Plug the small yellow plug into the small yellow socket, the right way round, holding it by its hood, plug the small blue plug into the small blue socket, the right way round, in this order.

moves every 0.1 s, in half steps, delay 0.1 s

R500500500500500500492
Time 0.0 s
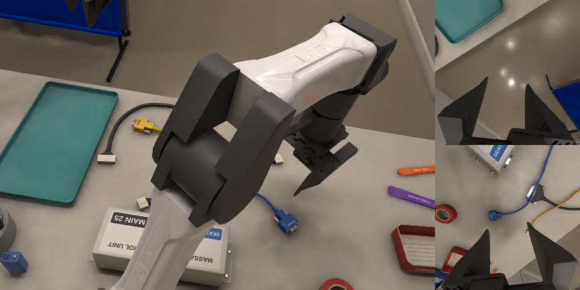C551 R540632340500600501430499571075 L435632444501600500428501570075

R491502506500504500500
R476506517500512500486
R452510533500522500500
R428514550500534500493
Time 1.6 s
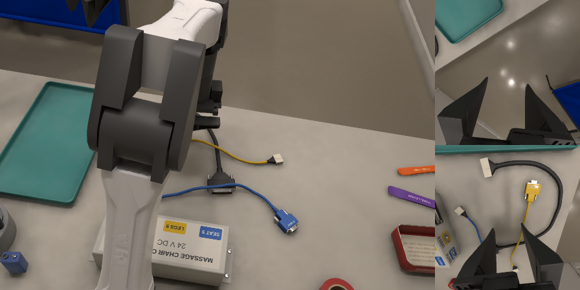C551 R487643375499600500493500600052 L435632444501600500428501570075

R416534570500562498500
R433538557500552498500
R456540544500540498500
R475538531
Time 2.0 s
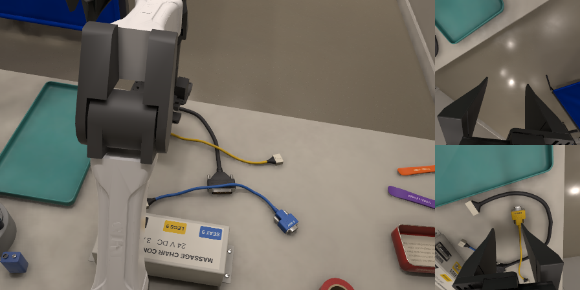C551 R473647384499600499517501598052 L435632444501600500428501570075

R489530522
hold
hold
hold
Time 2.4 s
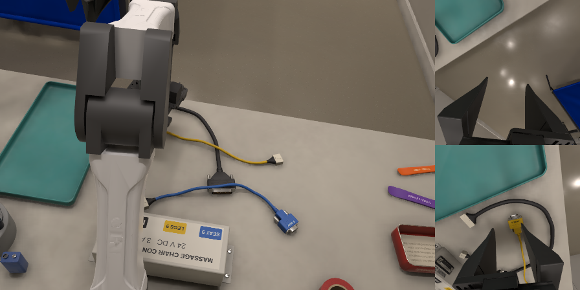C551 R470651387499600499525501597052 L435632444501600500428501570075

R503506505502504498500
hold
hold
hold
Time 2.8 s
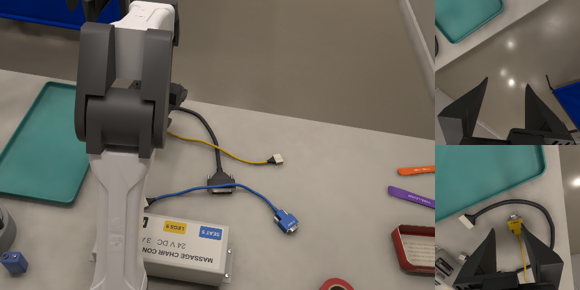C551 R471652387499600499526501596052 L435632444501600500428501570075

R503500505
R512504513503496495500
R521510519504490491500
R524524523504488489500
R524538521504486489500
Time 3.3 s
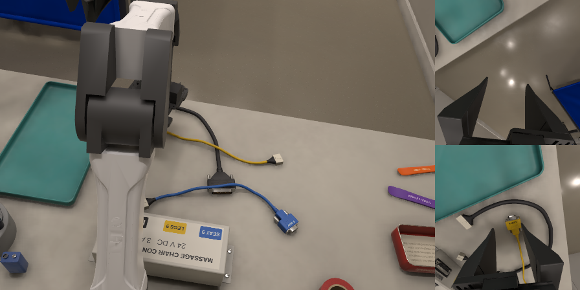C551 R472652389501600500526499597052 L435632444501600500428501570075

R519544516502488490500
R514542513
R508536510
R505528507
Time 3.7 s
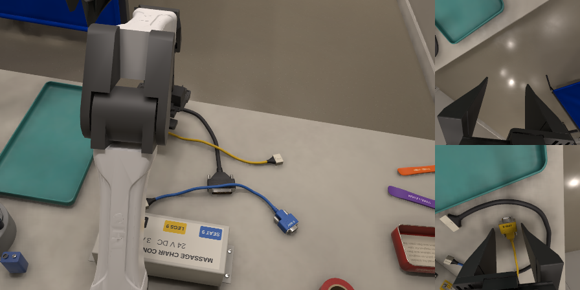C551 R474658390505600500521499598052 L435632444501600500428501570075

hold
hold
hold
R503506505502498498500
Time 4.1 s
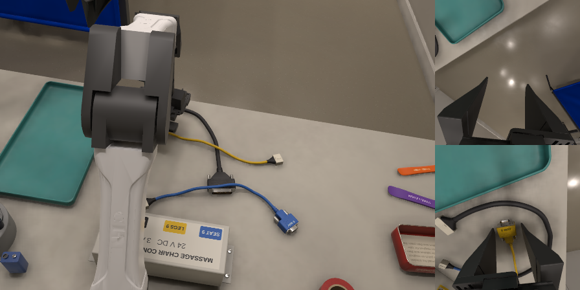C551 R474660391505600501521498598052 L435632444501600500428501570075

hold
hold
R502504502500498498460
R502504500500498498460
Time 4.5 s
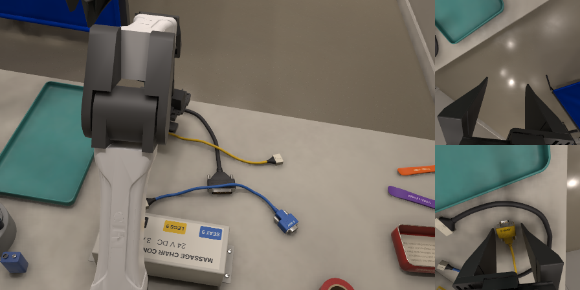C551 R474660391505600502520497598052 L435632444501600500428501570075

R502504500500498498460
R504504501500498500467
hold
hold
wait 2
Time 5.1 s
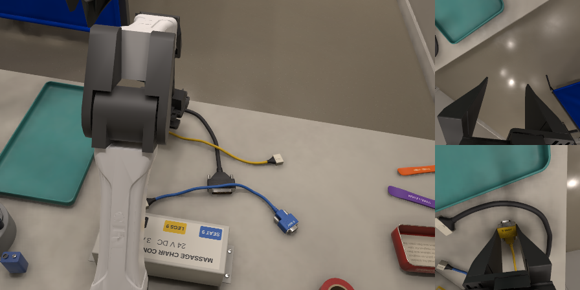C551 R474660391505600502520497598032 L435632444501600500428501570075

R502482500
R503462497500494498500
R509444488500484498500
R514434470497472497500
R520438455494460499500
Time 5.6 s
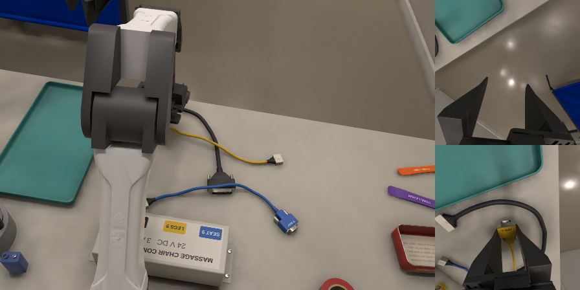C551 R475656392505600504518495598032 L435632444501600500428501570075

R524448444492448498500
R528462436492442498500
R529474432492436498500
R529484432492434498500
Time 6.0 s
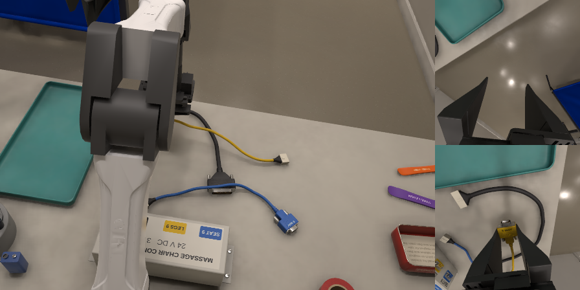C551 R478648385505600503499497600032 L435632444501600500428501570075

R530490435494432499500
R532492437494432499500
R531494439496432499500
R530496445498432500500
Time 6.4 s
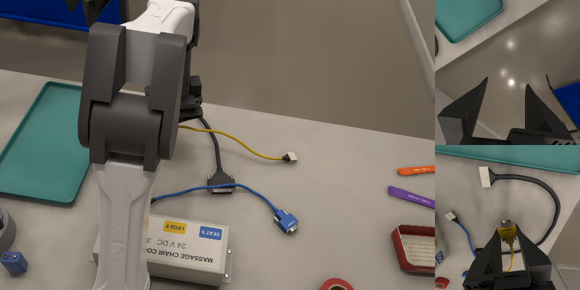C551 R482647376505600500471501596032 L435632444501600500428501570075

R532498447498432500500
R533498450500432500500
R533498450500432500500
R533496450500432500500
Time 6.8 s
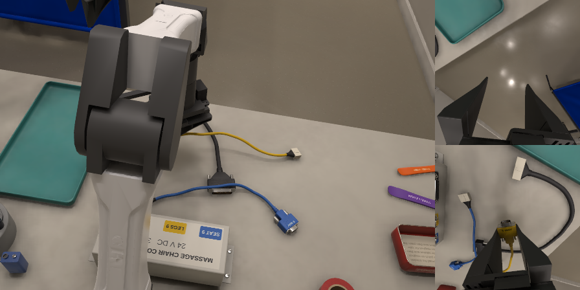C551 R486647367505600499445503584032 L435632444501600500428501570075

R533496452500432500500
R531498451500432500500
R531498451500432500500
R531502451500432500500
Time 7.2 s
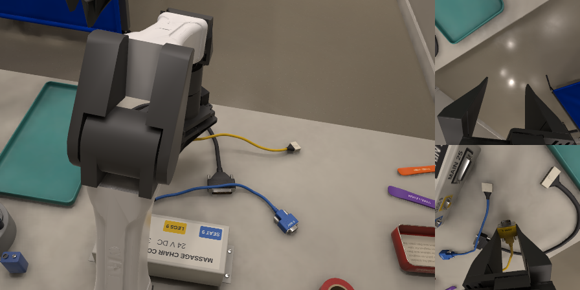C551 R490647359505600499424504565032 L435632444501600500428501570075

R533506452500434500500
R534510454500434500500
R534514454500434500500
R533518458502436500500
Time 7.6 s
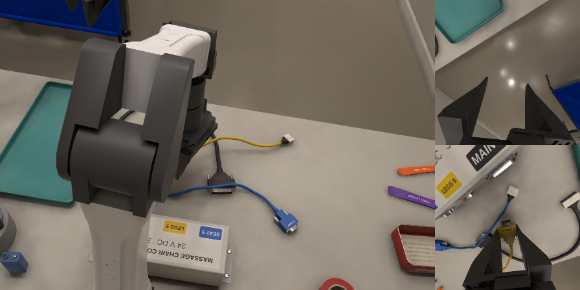C551 R494648351505600498409505541032 L435632444501600500428501570075

R531520462502440500500
R524524464502448500500
R517526467504458501500
R512526472504470501500
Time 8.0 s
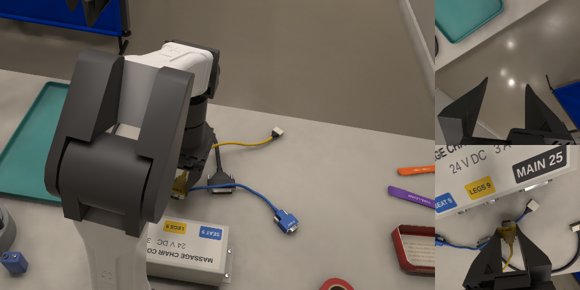C551 R498651343505600498402505517032 L435632444501600500428501570075

R507522479
R504514491
hold
hold
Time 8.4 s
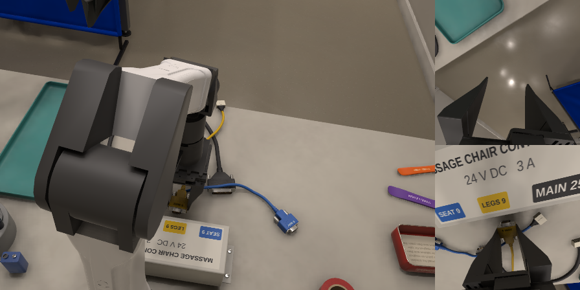C551 R499654338505600498400505508032 L435632444501600500428501570075

hold
hold
hold
hold
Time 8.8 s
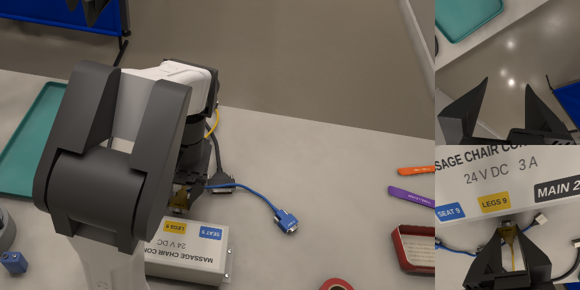C551 R499654339505600499400505508032 L435632444501600500428501570075

hold
R501500494505496503500
R501502486507492504500
R500502482
R499502485505492503500
R500500492
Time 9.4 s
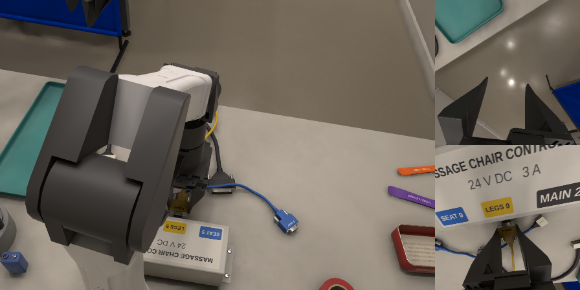C551 R499654336504600501400504507032 L435632444501600500428501570075

hold
hold
hold
hold
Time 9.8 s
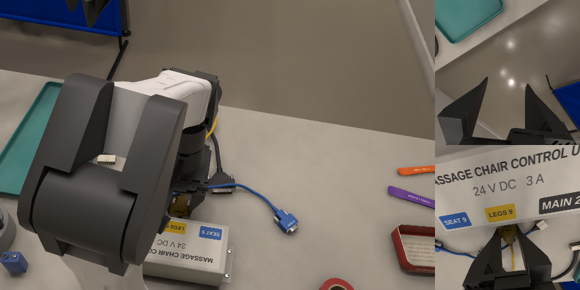C551 R499654335504600502400504505032 L435632444501600500428501570075

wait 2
R495498476491498502500
R490494449479500504500
R486490423468500505500
R484484403456502505500
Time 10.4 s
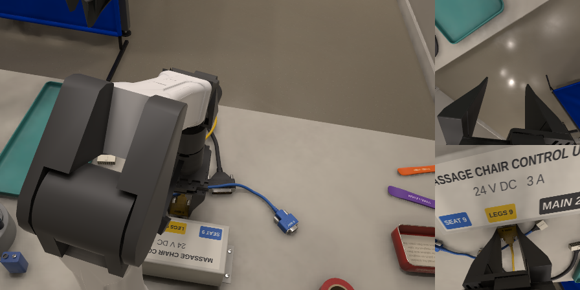C551 R499654335504600502400504505032 L435632444501600500428501570075

R481476379445502507500
R477466356435502509500
R472456333425502508500
R470448316416502511500
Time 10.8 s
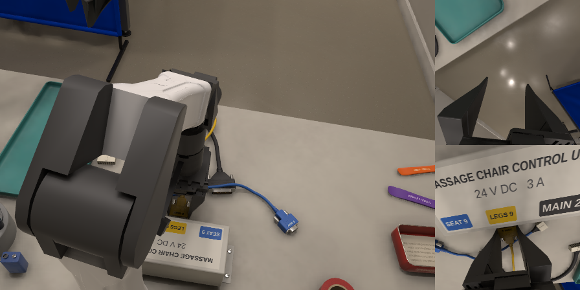C551 R499654333504600500400504504032 L435632444501600500428501570075

R470444316414502510500
hold
R472442324
R472442324
R472442324418502509500
hold
R473446329420502510500
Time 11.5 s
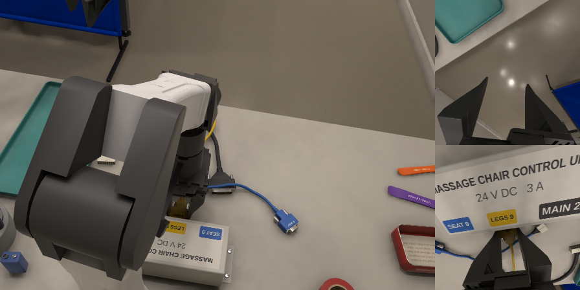C551 R498655331503600498400503505032 L435632444501600500428501570075

R478458354433502508500
R486470384448502505500
R489482416462500504500
R492490449477500503500
R496496483494500501500
R499502506504498501500
R497504512506498501500
hold
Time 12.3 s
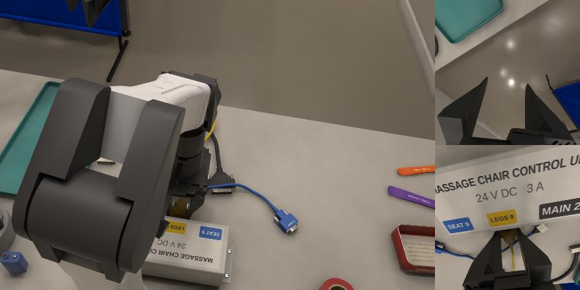C551 R499654333504600500400504505032 L435632444501600500428501570075

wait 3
R500502500502500500500
R500500498500500500516
hold
hold
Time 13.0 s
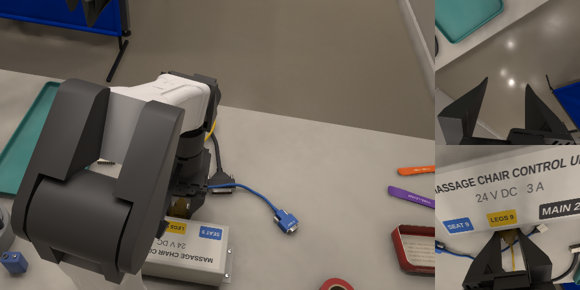C551 R499654333504600502400504505043 L435632444501600500428501570075

hold
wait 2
R500480500
R504460501500498500503
R523442505500490500500
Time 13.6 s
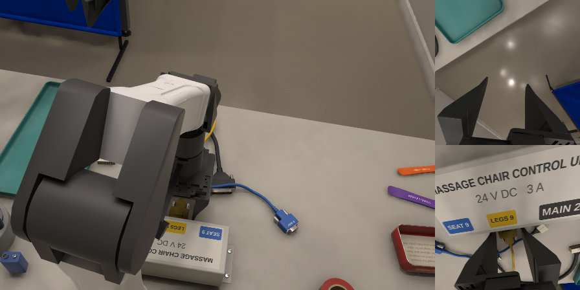C551 R499654333505600502400504505048 L435632444501600500428501570075

R546438504496478501500
R573450495492466500500
R593468487489452502500
R604484483487444501500
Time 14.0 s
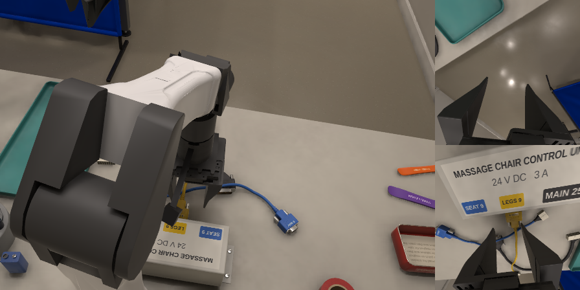C551 R505646336506600504400506502051 L435632444501600500428501570075

R609492488489438502500
R612496493491434502500
R613498497491432502500
R613500499493432503500
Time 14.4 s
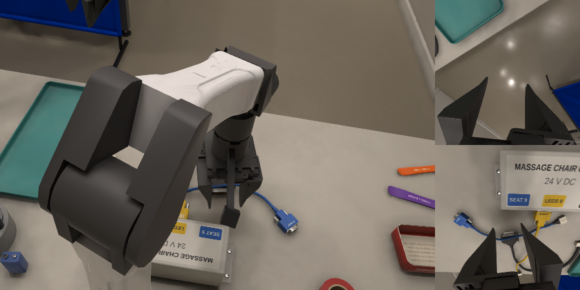C551 R521644334505600501402505481051 L435632444501600500428501570075

R612504501493432503500
R606514502493436503500
R598526502493440503500
R581536503495448503500
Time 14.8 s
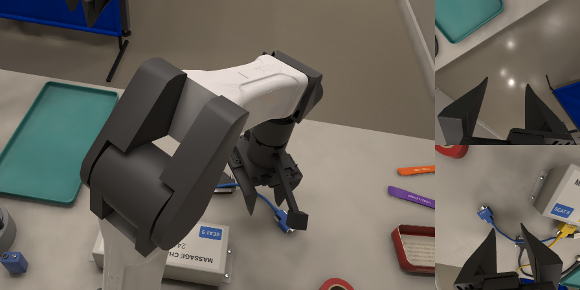C551 R537644334505600499410504456051 L435632444501600500428501570075

R566540506498458502500
R547538508500468500500
R529534510
R516524510
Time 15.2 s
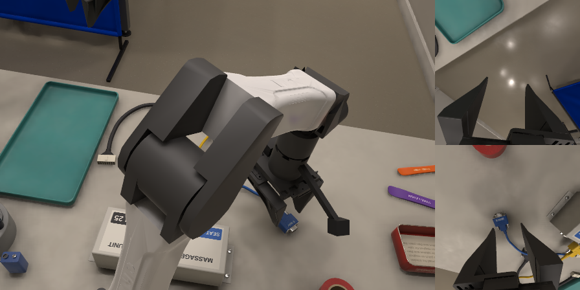C551 R548650332503600497421500439051 L435632444501600500428501570075

hold
hold
hold
hold
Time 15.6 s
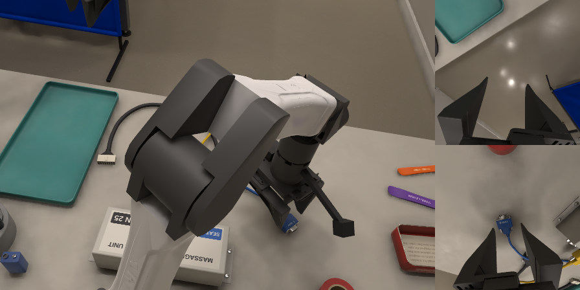C551 R549652333504600498424501435051 L435632444501600500428501570075

hold
R507518506502498502500
R510530508503496503500
R510542510
